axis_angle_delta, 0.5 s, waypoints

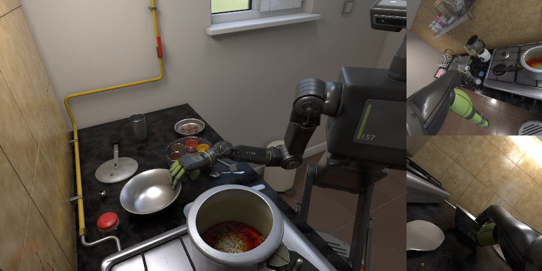R 275 -608 54, 58 -45 -68, 55 -40 73, 0, tips 16 43 122, 19 57 125, 5 53 124, -12 55 121, -28 59 109. L 359 -16 568, 0 0 -100, -100 0 0, 96, tips 15 12 123, 21 -106 124, 4 -106 125, -13 -107 122, -28 -104 102. Camera 832 -281 678, -78 -31 -55, -34 94 -4

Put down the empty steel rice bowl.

right position: -0.1 0.1 -0.7; rotation: -0.97 -0.18 0.18 0.2; thumb: 0.0 2.4 -1.2; index: 0.1 -1.7 -0.8; middle: 0.0 -0.4 -0.2; ring: 0.0 -0.2 -0.1; little: 0.1 -0.2 -0.1
left position: 0.0 0.0 0.0; rotation: -0.98 -0.08 0.19 0.1
